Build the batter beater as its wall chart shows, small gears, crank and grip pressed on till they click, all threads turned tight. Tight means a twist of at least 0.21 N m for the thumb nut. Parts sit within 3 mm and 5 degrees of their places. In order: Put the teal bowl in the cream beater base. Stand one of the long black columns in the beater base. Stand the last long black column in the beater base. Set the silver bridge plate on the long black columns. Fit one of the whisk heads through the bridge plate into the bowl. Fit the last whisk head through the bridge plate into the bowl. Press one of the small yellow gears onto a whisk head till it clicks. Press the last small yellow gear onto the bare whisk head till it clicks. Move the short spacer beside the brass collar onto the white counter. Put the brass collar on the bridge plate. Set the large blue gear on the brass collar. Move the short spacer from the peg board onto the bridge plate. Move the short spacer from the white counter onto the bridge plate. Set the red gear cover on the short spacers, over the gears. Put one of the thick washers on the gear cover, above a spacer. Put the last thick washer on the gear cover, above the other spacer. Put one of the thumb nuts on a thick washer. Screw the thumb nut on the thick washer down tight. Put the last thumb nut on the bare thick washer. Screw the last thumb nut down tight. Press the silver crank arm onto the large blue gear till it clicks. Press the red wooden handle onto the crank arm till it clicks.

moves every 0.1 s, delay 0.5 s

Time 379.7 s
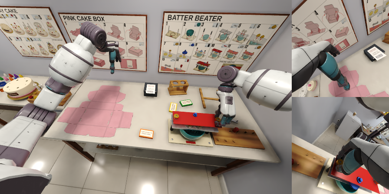C548 R607648331500600500483500401024t522535653i534579655m509578655e660572265 L455607412500600500487500401119t521513652i530370654m506370654e388611309

R501500499500547501500t501510498i499495499e514497471
R501500499500550501500t503512497i499494499m500496499
R501500499501550501500t505514496i499494498
R501500498501550501500t506516496i499494498m500495498
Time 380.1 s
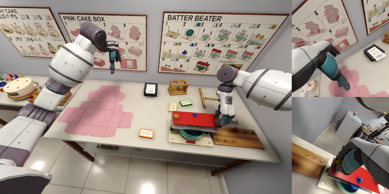C548 R607648331500600500479500402021t522537653i534579654m509577653e661572264 L455607412500600500487500401119t521513652i530370654m506370654e388611309

R501499498501550502500m500495498e516486452
R500499498501546502500t505512498i499495499m500496499
R500499498502528501500t503504500i499499500m500499500
R499499498502509501500t502499500i499500500m500501500
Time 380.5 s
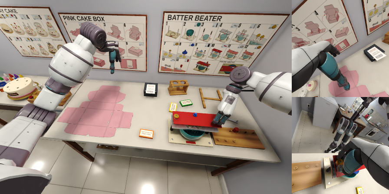C548 R606648331502600499423501437020t518537653i534578654m509577653e666571251 L455607412500600500487500401119t521513652i530370654m506370654e388611309

R499500500501499501500i500501500
R499500500500494501500t501499500m500501500
R500500500500478500500i500502500m500502500
R500500500500460500500t501498500i500503500m500503500
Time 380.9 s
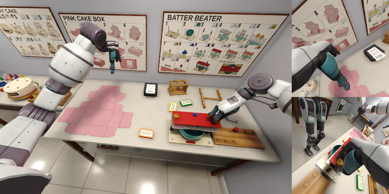C548 R607648332501600499400501498019t515538652i534578654m509577653e671567236 L455607412500600500487500401119t521513652i530370654m506370654e388611309

R499501501499451500500i500502500m500503500e486511546
R499501501499450499500t503501500i500499501m500502501
R499500502499450498500t503501500i500496500
R499498501499453498500i500495500e483504538
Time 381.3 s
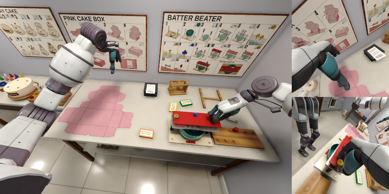C548 R607648331500600500400500493023t517535653i534579654m509578654e670568238 L455607412500600500487500401119t521513652i530370654m506370654e388611309

R499499500499469499500i500497500
Rt501507499i499498499m500497499
Rt501514497i499494498m500494498
Rt501513497i499495498
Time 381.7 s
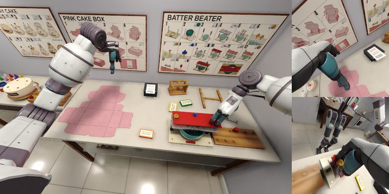C548 R607648330499600501428500431027t520534653i534581655m509582654e665572254 L455607411500600500487500401119t521513652i530370654m506370654e388611309

R500500500500501499500t502517496i499493498m500495498
R500500500500508499500t503527491i498487496m499491496
R500500500500515500500t505535486i497483494m499486494
R499500499500519500500i497482494
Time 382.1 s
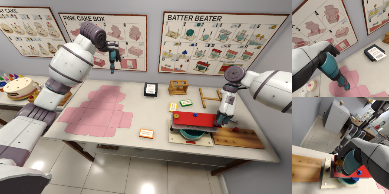C548 R607648331499600500457500410024t521535653i534578654m509580654e662573261 L455607412500600500487500401119t521513652i530370654m506370654e388611309

R499500499500520500500t506535486i497481493m500486494
R498499499500520501500
R498499500501520501500
R498499501501520501500t510535486e507494484
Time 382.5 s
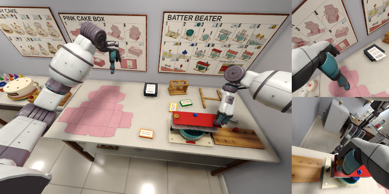C548 R607648331501600500450500413019t520538652i534577654m508578653e663573259 L455607412500600500487500401119t521513652i530370654m506370654e388611309

R498499501501519501500t512534487i496484494
R498499501501512500500
Rt513532488i496485495
R497499502500501501500
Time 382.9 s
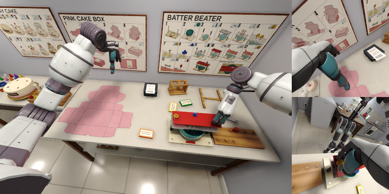C548 R607648331501600499428500431017t516539652i534575654m509577653e665572254 L454607412500600500487500401119t521513652i530370654m506370654e388611309

Rt513531489i497486495m499487495
Rt513530489
R497499502501502500500i497486495m499488496
R497499502501509500500t512529490
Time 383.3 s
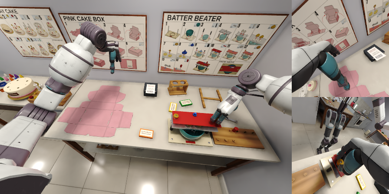C548 R607648332501600500415501447016t515539652i534575654m509577653e667571250 L454607412500600500487500401119t521513652i530370654m506370654e388611310

R498499502500516500500t511528490m500489496
R498499502500520500500i496487495
R498500502501519500500t511527491m500490496
R498499502501513501500t512526491
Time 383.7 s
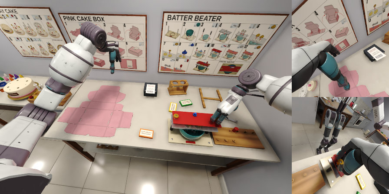C548 R607648332500600499415500447017t517539652i535575654m508577653e667571250 L454607412500600500487500401119t521513652i530370654m506370654e388611309

hold
hold
R498499503501501500500
Rt509520494i497490497m499492497
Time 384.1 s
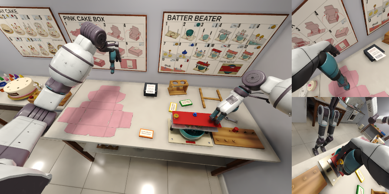C548 R607648332501600499406500467017t518539652i535575654m509577653e669570244 L455607412500600500487500401119t521513652i530370654m506370654e388611309

R498499502501498500500t503507499i499497499m500497499
R498500501500496500500t500499500i500501500m500501500
R499500501500497500500
R499500501i500501500m500501500
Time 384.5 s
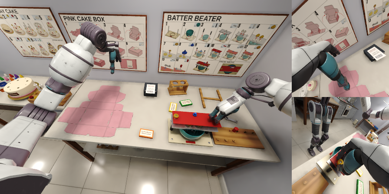C548 R607648331500600499404500473017t519539652i535575654m509577653e669569243 L455607412500600500487500401119t521513652i530370654m506370654e388611309

Rt500500499i500501500m500501500
Rt500498500i500503500m500503500
Rt501494500i499508500m500507500
Rt502492501i499510500m500508501
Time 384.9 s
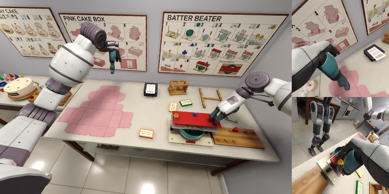C548 R607648331500600499405500469020t518536653i535576654m509578654e669570243 L455607412500600500487500401119t521513652i530370654m506370654e388611309

Rt502495501i499506500m500505501
hold
Rt501501500
hold
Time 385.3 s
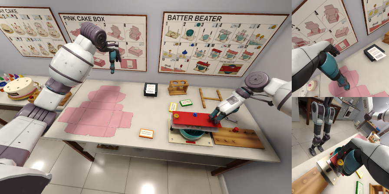C548 R607648331500600500405500469025t518534653i535579654m509580654e669570243 L455607412500600500487500401119t521513652i530370654m506370654e388611309

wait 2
R500491500
R500480500t501501500i500499500m500499500
R502465501500499500500t501503500
R506459503500498500500t501507499i499497500m500497499e502486501
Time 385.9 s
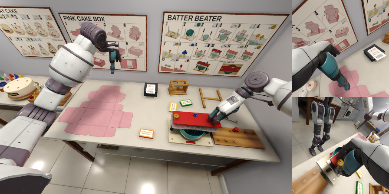C548 R607648331500600500405500469037t521529653i534587654m509586654e669570243 L455607412500600500487500401119t521513652i530370654m506370654e388611309

R519471511500492500500t500501500i499500500m500499500
R532493519499487500500t500498500i500499500
R538516523499485500500m500501500
R538530524499484499500
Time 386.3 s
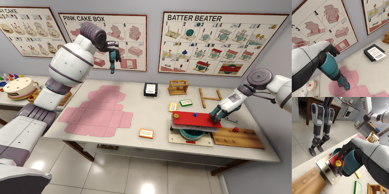C548 R607640332500600500405500469035t521530653i534586654m509586654e669568242 L455607412500600500487500401119t521513652i530370654m506370654e388611309

R537538522500484499500
R536538521500485499500e485513530
R536538520500485498500e484512532
R536537521500485498500e481512533
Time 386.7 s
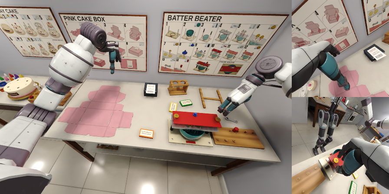C548 R618635338499600500411500454033t522531653i534585654m509585654e668567249 L455607412500600500487500401119t521513652i530370654m506370654e388611309

R537540521500485498500e479515534
R537538523500485498500e476515536
R536539521500484498500e473515538
R534539520501485498500
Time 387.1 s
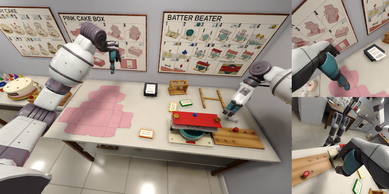C548 R634650347499600500423499436034t522531653i534585654m509585654e662573261 L455607412500600500487500401119t521513652i530370654m506370654e388611309

R528533517501488498500
R519530511500492497500
R511525506500495497500
R505520502
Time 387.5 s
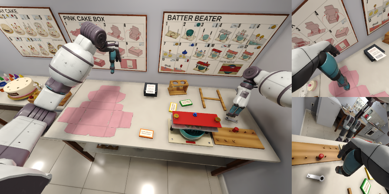C548 R649666355498600499439498421034t522531653i534585654m509585654e652579276 L455608412500600500487500401119t521513652i530370654m506370654e388611309

R502514500
R500510499
R500505500
R500502500
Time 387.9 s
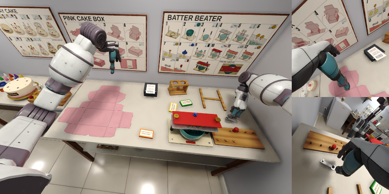C548 R658678361499600499450499414034t522531653i534585654m509585654e641585288 L455607412500600500487500401119t521513652i530370654m506370654e388611309

hold
hold
hold
hold
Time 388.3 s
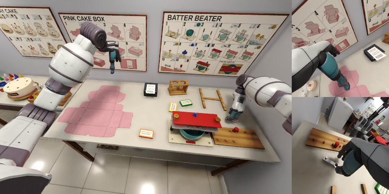C548 R658682361500600499450500413034t522531653i534585654m509585654e638587290 L455607412500600500487500401119t521513652i530370654m506370654e388611309

hold
R501508500501499501500
R501515500
R500518500
R499516501
R500512500
R500509500
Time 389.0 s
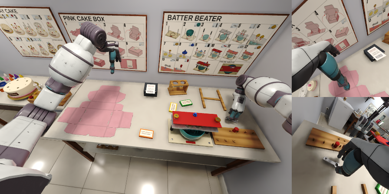C548 R659682361500600500450500413034t522531653i534585654m509585654e638588290 L455607412500600500487500401119t521513652i530370654m506370654e388611309

hold
hold
hold
R501502500i500501500
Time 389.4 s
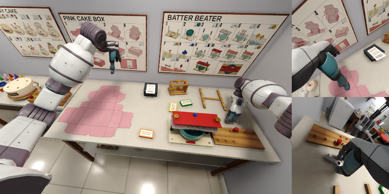C548 R659690361499600500451500413034t522531653i534585654m509585654e634592292 L455607412500600500487500401119t521513652i530370654m506370654e388611309

hold
hold
R501501500i500501501
Rt500501500i500500501m500499500
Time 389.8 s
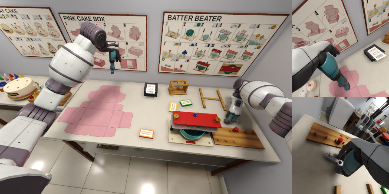C548 R659691361500600500451500413034t522530653i534585654m509585654e633592293 L455607412500600500487500401119t521513652i530370654m506370654e388611309

Rt500504500i500496500m500496500
Ri500495500
Rt500504501i500494500m500496501
R501501501t500503500i500495500m500496500
Rt500504500i500494500m500495500
Rt500505500i500494500m500495500
Ri500494500m500495500
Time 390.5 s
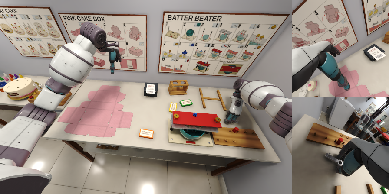C548 R659691361500600500451500413028t522534653i534583655m509582654e633592293 L455607412500600500487500401119t521513652i530370654m506370654e388611309

Rt500499500i500493500m500501500
Rt500506498i500496498m500498498
Rt501514496i499494497m500494497
Rt502522493i498492496m500490496
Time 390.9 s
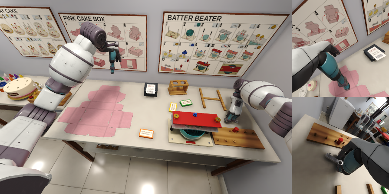C548 R659690361500600500451500413020t522537653i534577655m509577655e633592293 L455607412500600500487500401119t521513652i530370654m506370654e388611309

Rt502522493i498492497
Rm499490496
hold
hold
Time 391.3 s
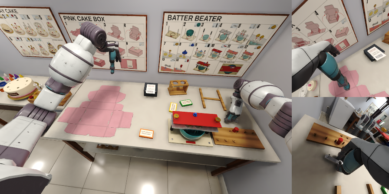C548 R659691361500600500451500413016t521538653i534573654m509576654e633592293 L455607412500600500487500401119t521513652i530370654m506370654e388611309

R500491500t501514496i499494498m500492497
R500480500e515486492
R500464500t501515496e522478487
R499454498t501517495i499493498m499491497e524475485
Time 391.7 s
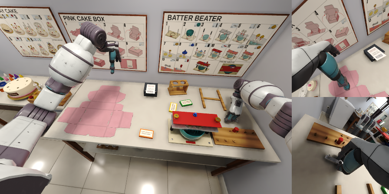C548 R659691361500600501451500413015t522540653i533573654m509576654e633592293 L455607412500600500487500401119t521513652i530370654m506370654e388611309

R494448497500499500500t501515496i499494498m499492497e526474482
R486448496500498501500t502517495i499493498m499491497e524475481
R475453494499497501500t502519494i498492497m500490496e521479481
R465459492499495501500t502520494i498491497
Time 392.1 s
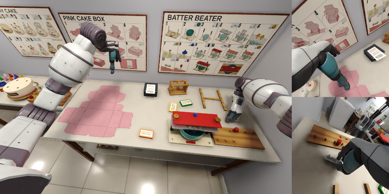C548 R659683361500600501451501413015t522539653i534573654m509576654e639587289 L455607412500600500487500401119t521513652i530370654m506370654e388611309

R456468490499493501500
R452474489499493501500
R449478488499493501500e506493494
R448480488499493501500e504493497
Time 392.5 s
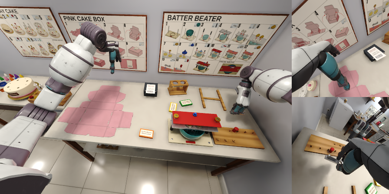C548 R653661360500600501453501412015t522540653i534573654m508576654e649576281 L455607412500600500487500401119t521513652i530370654m506370654e388611309

R448479488499492501500e502488501
R448479488499492501500e499485505
R448479488499492501500e497488507
R448480488499493501500e495487511
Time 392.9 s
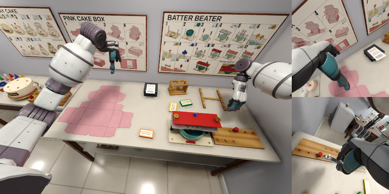C548 R634650355501600501463501407015t522540653i533573654m509576654e654572276 L455607412500600500487500401119t521513652i530370654m506370654e388611309

R448480488499493501500e493484514
R448479488499492502500e491486515
R448483488499492502500e489494516
R449491488499493501500e487493519
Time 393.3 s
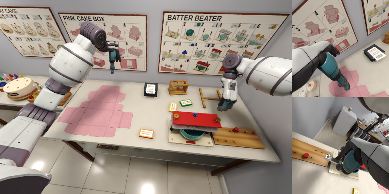C548 R612641350501600501474501404015t522540653i533573654m509576654e655567277 L455607412500600500487500401119t521513652i530370654m506370654e388611309

R461505491499495500500e487492518
R475517496499496501500e489498513
R488523498e493507507
R496520499t501517495i499493498e497509503
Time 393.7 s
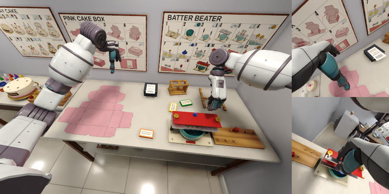C548 R591633345500600501484501401015t522540653i533573654m509576654e651562283 L455607412500600500487500401119t521513652i530370654m506370654e388611309

R500513500t501519494
R500508501t501514496i499495498m499492497
hold
R499501500
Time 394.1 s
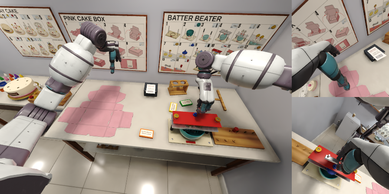C548 R579638342500600500490500400015t522540653i533573654m509576654e647561288 L455608412500600500487500401119t521513652i530370654m506370654e388611309

hold
hold
hold
hold
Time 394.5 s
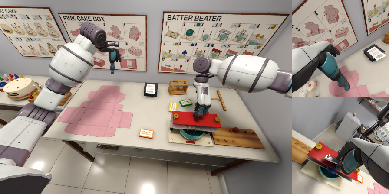C548 R579642342499600500490500400015t522540653i533574654m508576654e646563289 L455607412500600500487500401119t521513652i530370654m506370654e388611309

hold
R500500500500502500500
R501500500499505500500
R501501499499506500500
R502501499499505500500
R501501500499503500500
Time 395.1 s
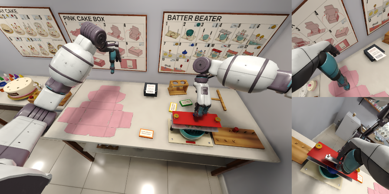C548 R579642342499600500490500400015t522540653i533574654m508576654e646563289 L455607412500600500487500401119t521513652i530370654m506370654e388611309

R501500500500503500500
hold
hold
hold
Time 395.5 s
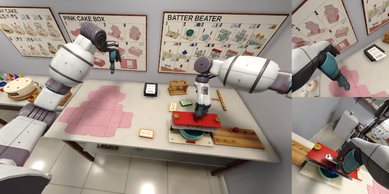C548 R579642342499600499483499401015t522540653i533574654m508576654e647564288 L455607412500600500487500401119t521513652i530370654m506370654e388611309

Rt500514496
hold
hold
hold
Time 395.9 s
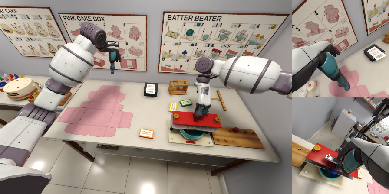C548 R579642342499600499481499402015t522540653i533574654m508576654e648564287 L455607412500600500487500401119t521513652i530370654m506370654e388611309

R499503500
R499506500
R500508500
R500507500
R500506500
R500504500
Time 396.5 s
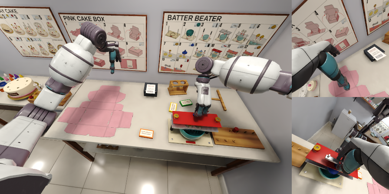C548 R579642342499600499481499402015t522539653i533574654m508576654e648564287 L455607412500600500487500401119t521513652i530370654m506370654e388611309

R500502500
hold
hold
R500504500t500521493i499492498m500488495
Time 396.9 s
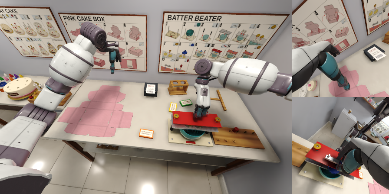C548 R579645342499600499481499402015t522539653i533574654m508576654e647566287 L455607412500600500487500401119t521513652i530370654m506370654e388611309

R500508500t501525491i499490497m500486494
R500509500t501526491i499489497
R500509500t502528490i498489496m499484493e499501502
R500512500t502531488i497487495m498482492e499502502
R500514500t503535486i497486495m498481492
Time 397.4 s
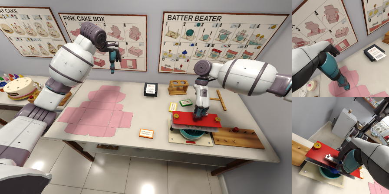C548 R579646342499600499481499402015t522539653i533574654m508576654e647566287 L455607412500600500487500401119t521513652i530370654m506370654e388611309

Rt503537485i497484494m499482493
Ri497484494
R500510501
hold
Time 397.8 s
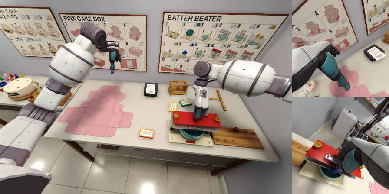C548 R579648342499600499480499402014t522540653i534572654m509576654e647566288 L455607412500600500487500401119t521513652i530370654m506370654e388611310

hold
R500505501
R500501501
R500498501
R500497501
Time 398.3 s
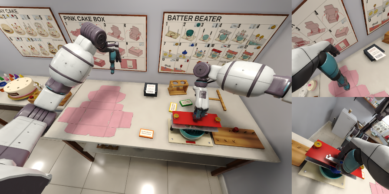C548 R579649342499600498480498402013t523540653i533571653m509575653e647567288 L455607412500600500487500401119t521513652i530370654m506370654e388611310

R500497501
Rt502530488i498486495m499484493
Rt501525491i498489496m499486494
hold
hold
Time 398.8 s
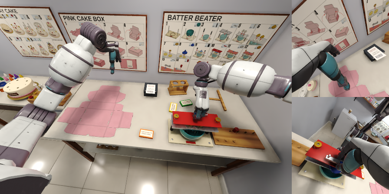C548 R579648341499600498481498402013t523540653i533571654m509576654e647566287 L455607411500600500487500401119t521513652i530370654m506370654e388611309

hold
hold
R500503499499501501500
R500506499
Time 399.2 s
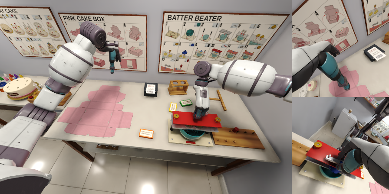C548 R579648342499600499481499402013t523540653i533572654m509576655e647566287 L455607412500600500487500401119t521513652i530370654m506370654e388611309

R500508499499502500500
R500508500499502500500t502527490i498488495
R500511499499502500500t502531488i498486495m499484493
R501513499499502500500t503535486i498485494m499483492
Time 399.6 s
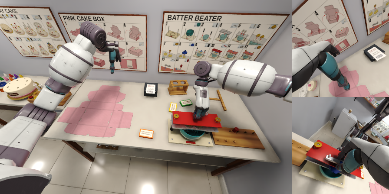C548 R579648342499600499481499402013t523540653i533572654m509576655e647566287 L455607412500600500487500401119t521513652i530370654m506370654e388611309

R501515499499502500500t503537484i497485494m499483492
R501517499499502501500
hold
hold
